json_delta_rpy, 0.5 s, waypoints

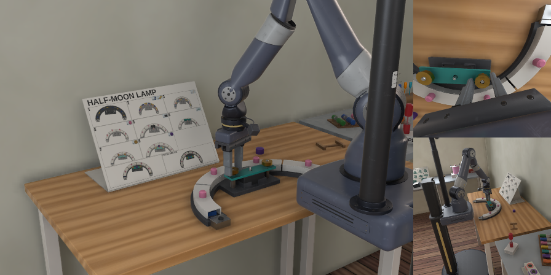R 368 210 69, 0 0 -100, -34 94 0, 38. Base. Camera -697 984 612, 80 -51 -32, -55 -84 -1

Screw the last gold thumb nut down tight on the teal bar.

{"arm": {"position": {"x": 0.3, "y": -0.7, "z": 0.3}, "rotation": {"roll": 0.0, "pitch": 0.0, "yaw": -0.3}, "grip": 0.20}, "base": {"forward": 0.2, "left": -0.2, "turn_left": 0.0}}
